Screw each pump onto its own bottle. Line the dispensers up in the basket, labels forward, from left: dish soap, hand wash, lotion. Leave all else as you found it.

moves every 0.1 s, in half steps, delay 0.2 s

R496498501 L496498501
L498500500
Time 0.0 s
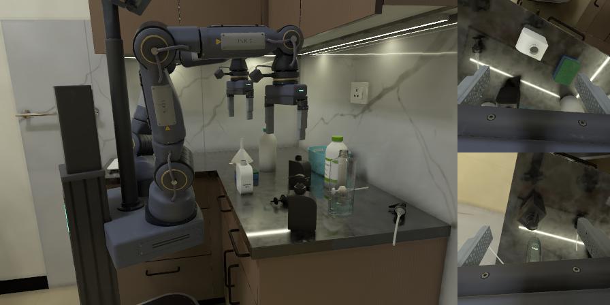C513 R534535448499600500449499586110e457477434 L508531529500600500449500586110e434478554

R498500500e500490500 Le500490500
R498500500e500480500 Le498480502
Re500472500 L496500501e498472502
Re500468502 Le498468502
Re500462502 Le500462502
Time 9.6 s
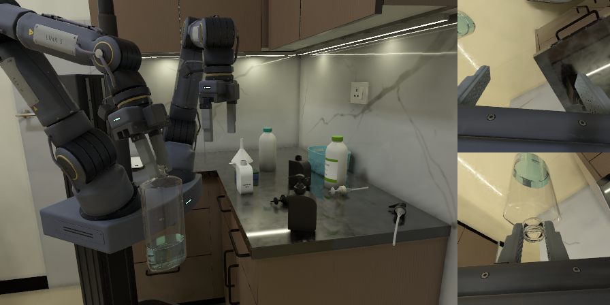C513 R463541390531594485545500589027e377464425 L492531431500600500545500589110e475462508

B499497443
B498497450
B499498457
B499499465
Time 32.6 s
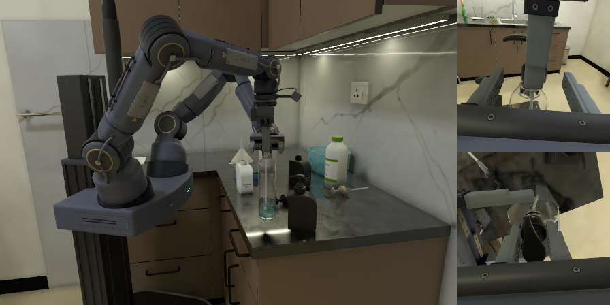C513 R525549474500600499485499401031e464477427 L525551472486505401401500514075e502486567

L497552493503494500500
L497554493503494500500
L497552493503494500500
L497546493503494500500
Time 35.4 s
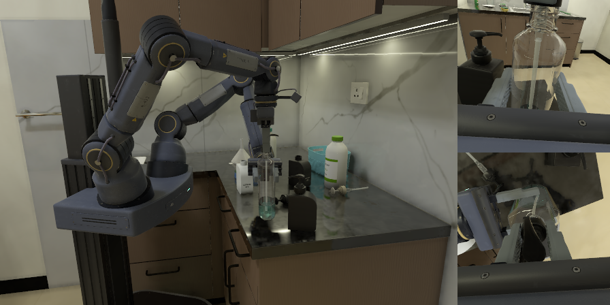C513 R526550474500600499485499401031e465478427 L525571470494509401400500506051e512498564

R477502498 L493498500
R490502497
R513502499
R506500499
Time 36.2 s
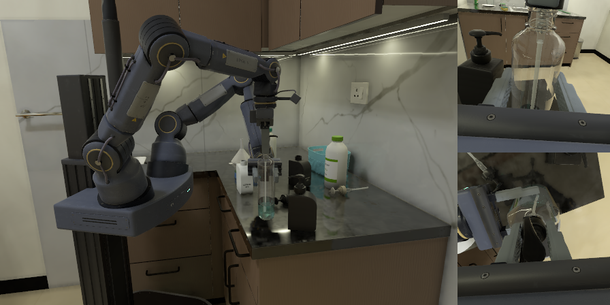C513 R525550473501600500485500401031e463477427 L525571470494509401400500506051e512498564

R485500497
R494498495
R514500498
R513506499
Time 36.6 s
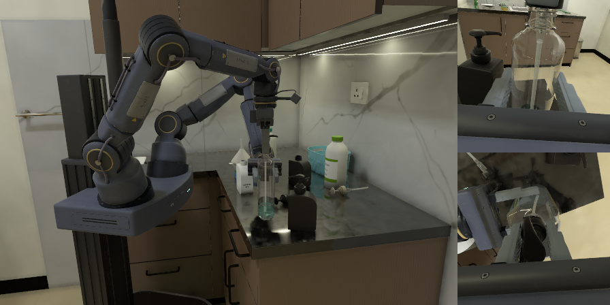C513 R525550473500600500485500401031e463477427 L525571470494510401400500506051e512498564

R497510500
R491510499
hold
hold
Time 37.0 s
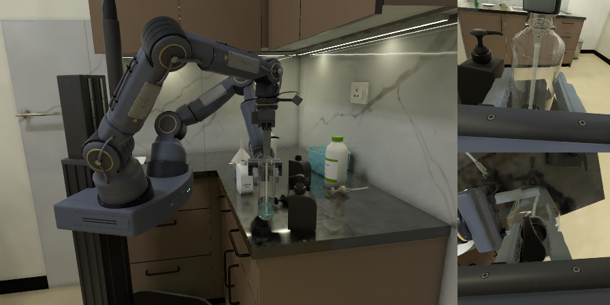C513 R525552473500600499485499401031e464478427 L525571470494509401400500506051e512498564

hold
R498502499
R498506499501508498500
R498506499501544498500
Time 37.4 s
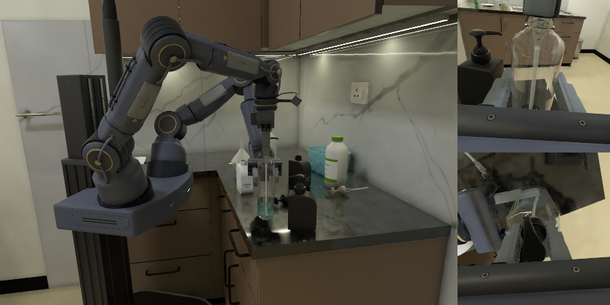C513 R525552473500600500485500401031e464478427 L525571470494509401400499506051e512498564

R498506499500584500500
R498506499500608500500
R498506499501614498500
R498506499501614498500
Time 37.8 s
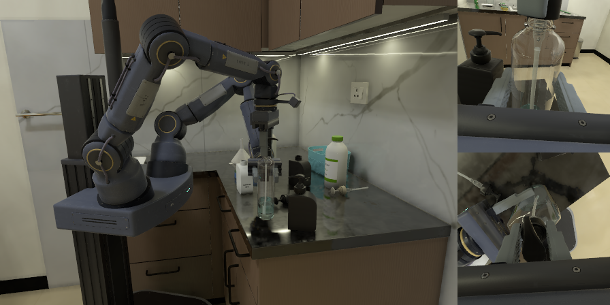C513 R525553473500600499441499420031e463476429 L525571470494509401400500506051e512498564

R500506500500614497500
R501506498500614497500
R501506498501614496500
R501506498501612496500
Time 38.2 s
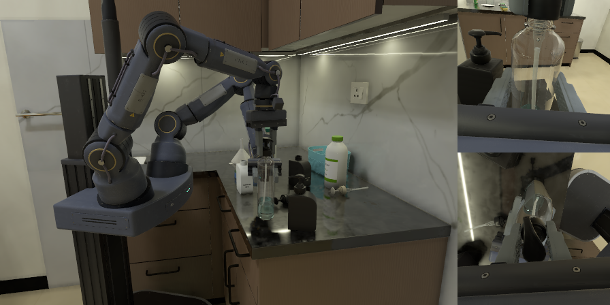C513 R525553473499600499403499478031e462474433 L525571470494509401400500506051e512498564

R501506498499614494500
R501506498499614494500
R501506498499614494500
R501506496498614496500
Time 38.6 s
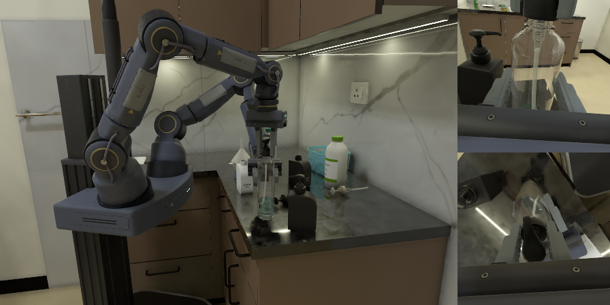C513 R525553473498600500421499562031e460470439 L525571470494509401400500506051e512498564

R501506496498614496500
R501506496496612495500
R501506496495612496500
R501506496495614496500
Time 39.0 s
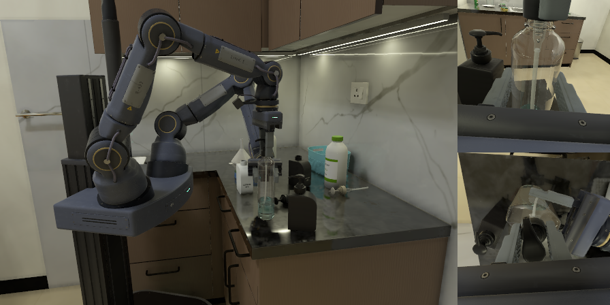C513 R525553474499600501489499599031e458468444 L525571470494509401400500506051e512498564

R501506496497614498500
R498506496497612498500
R498506496497614498500
R498506496497612498500
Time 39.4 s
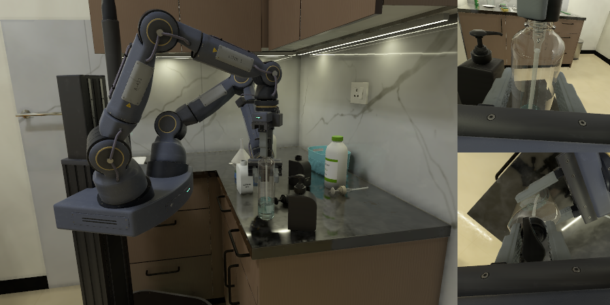C513 R525553474499600501564500577031e456467449 L525571470494509401400500506051e512498564

R498506496498612499500
R498506496498614499500
R498506496497614500500
R498506496497614500500
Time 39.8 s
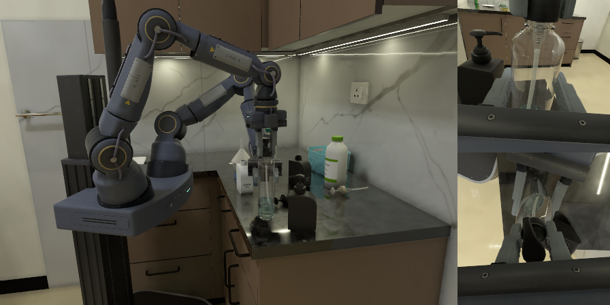C513 R525553474500600501600500508031e454466455 L525571470494509401400500506051e512498564

R498506496498612499500
R498506496498614499500e498500530
R498506496498606499500
R498506496498570499500
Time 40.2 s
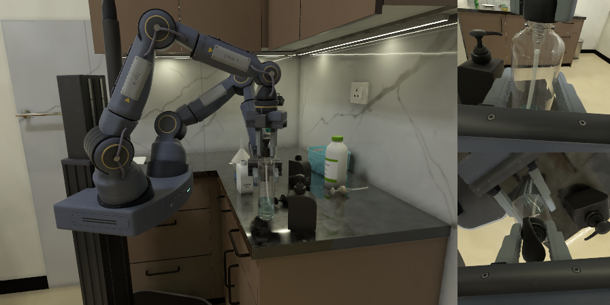C513 R525553473500600501576501435031e453465461 L525571470494509401400500506051e512498564

R498506496498528499500
hold
hold
R498498499500500500500
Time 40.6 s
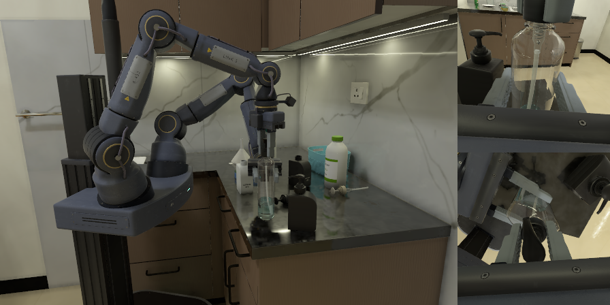C513 R525553473500600501552501415031e453465464 L525571470494509401400500506051e512498564

hold
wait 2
R497498500500500500500
hold
hold
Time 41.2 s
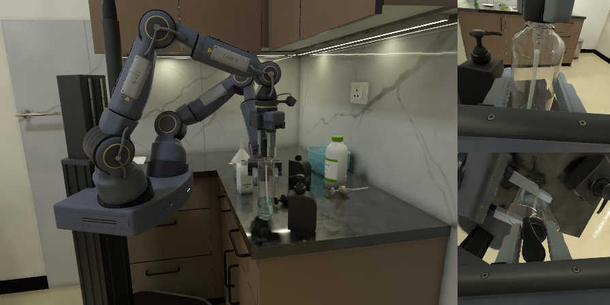C513 R525553474499600501552501415031e453466464 L525571470494509401400500506051e512498564

hold
R498498499500500500514
hold
hold
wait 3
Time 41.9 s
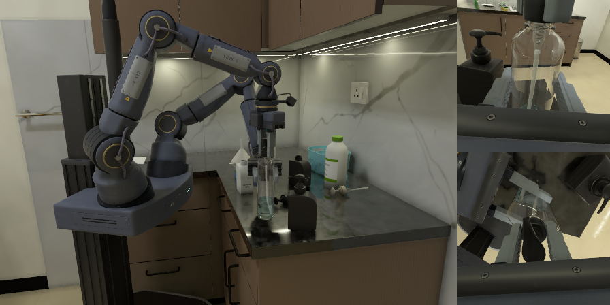C513 R525553474499600501552501415036e453466464 L525571470494509401400500506051e512498564

hold
R498502499498474499500
R497506498498430496500
R497506498500400497500
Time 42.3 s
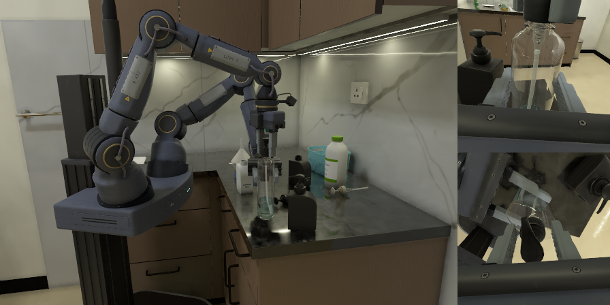C513 R526553473499600501553501415045e453466463 L525571470494509401400500506051e512498564

R497502498500390500500
R498500499500390500500
R499498502500390500500
R497498500500390500500
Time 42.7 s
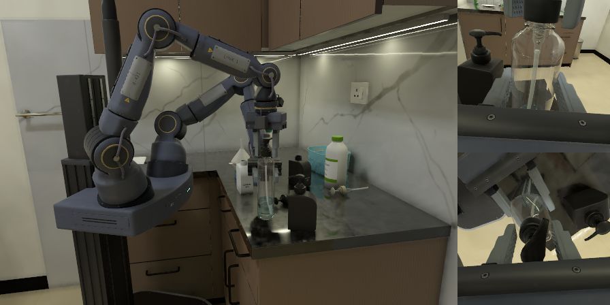C513 R525554473500600500595500469045e454466457 L525571470494509401400500506051e512498564

R498498499501390498500
R498498499501390498500
R497498500500390500500
R497498500500392500500
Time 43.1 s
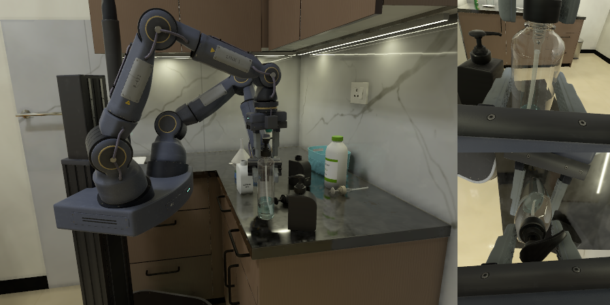C513 R526554473501600501589499546045e455466450 L525571470494509401400500506051e512498564

R497500500500390500500
R497500498498390499500
R497500500498390499500
R497498500500390500500
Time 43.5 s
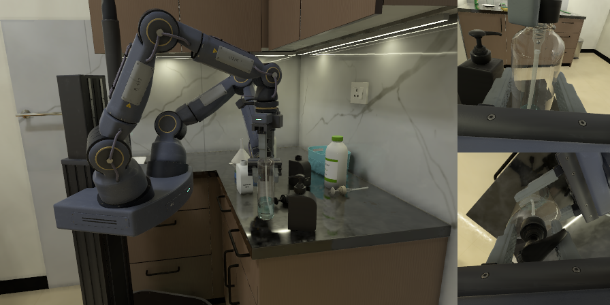C513 R526554473500600502531499595045e457468445 L525571470494509401400500506051e512498564

R497498500500390500500
R497498498500390500500
R497500500500388500500
R498500499501392498500
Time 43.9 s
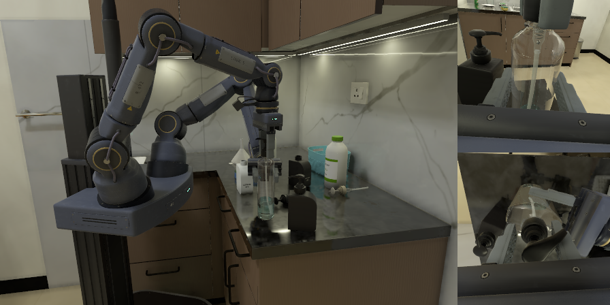C513 R525554473499600501454499589045e459470440 L525571470494509401400500506051e512498564

R498498499500388500500
R498498499500388500500
R497500500500392500500
R498500499501418498500
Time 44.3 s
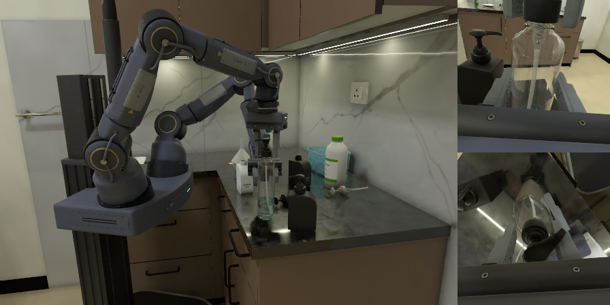C513 R525554473498600501405498530045e461472435 L525571470494509401400500506051e512498564

R497498500500460500500
hold
hold
R498498499501500498460
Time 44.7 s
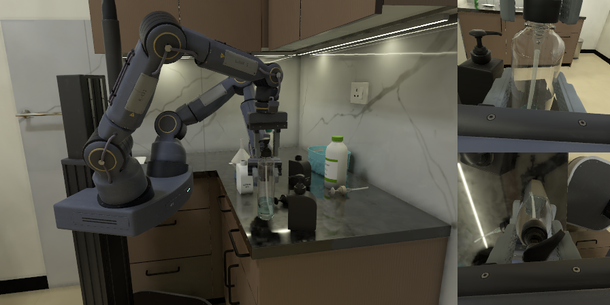C513 R525554473498600500401498483045e462473433 L525571470494509401400500506051e512498564

R498498499501500498460
R498498499500500500460
R497500500500500500464
hold
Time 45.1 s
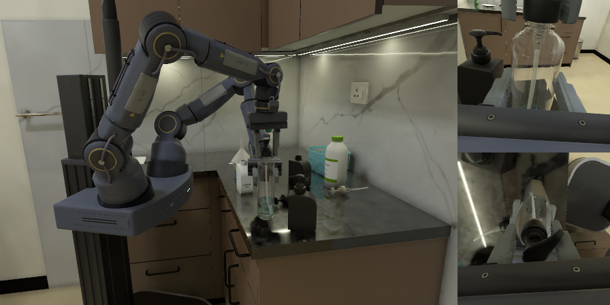C513 R525554473499600501401499483031e462473433 L525571470494509401400499506051e512498564

R497500500500528500500
R497498500499572502500
R497500500497600500500
R497500500497612500500
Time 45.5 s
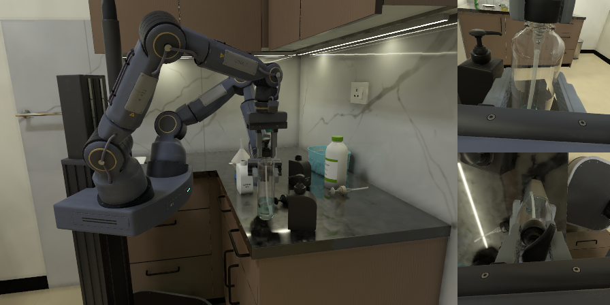C513 R525554473499600501400499496031e461473435 L525571470494509401400499506051e512498564

R498500499498614499500
R500500500498612499500
R500500500497610500500
R498500499497610500500
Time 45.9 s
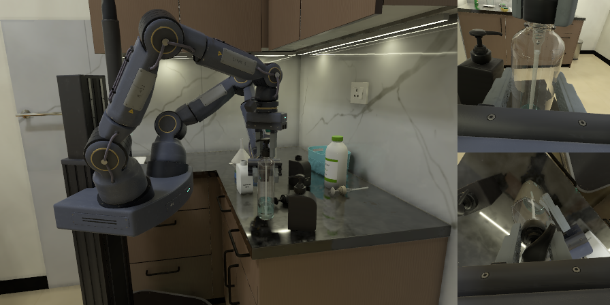C513 R525554473499600500427499569031e459470440 L525571470494509401400499506051e512498564

R500500497497612500500
R500500497498612499500
R500500497497610500500
R500500497497612500500
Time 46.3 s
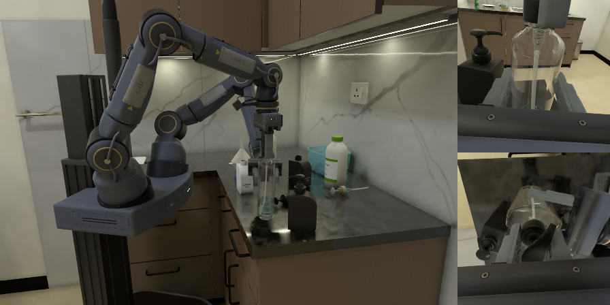C513 R525554473498600500498500600031e458468445 L525571470494509401400499506051e512498564

R500500497497612500500
R500500497497612500500
R498500496497614500500
R498500496497612500500
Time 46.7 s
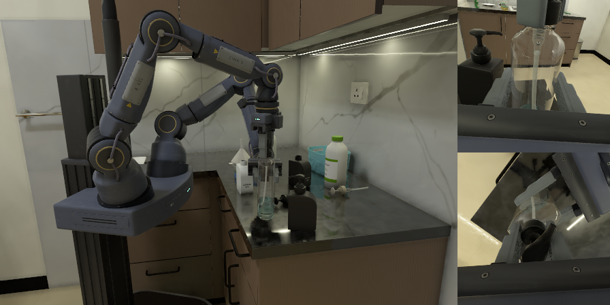C513 R525554474498600501570501572031e457467451 L525571470494509401400499506051e512498564

R498500496497596500500
R498500496496566502500
R498500496496546502500
R498500496497542500500
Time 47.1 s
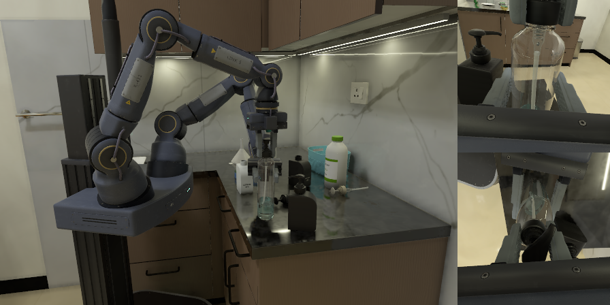C513 R525554474498600501600502507031e455466456 L525571470494510401400499506051e512498564

R498500496497540500500
R498500496499540502500
R498500496499542502500
R498500496497544500500
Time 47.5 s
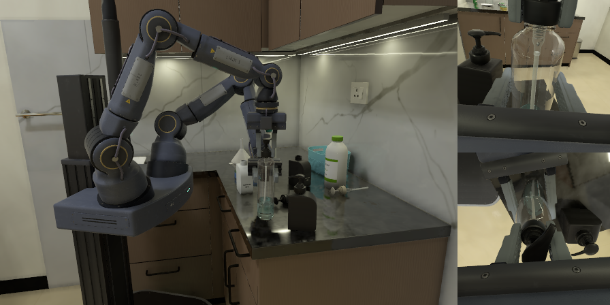C513 R525554474498600501598502479031e455466458 L525571470493509401400499507051e512498564

R497498500500488500500 L498498499500500500500
hold
hold
hold
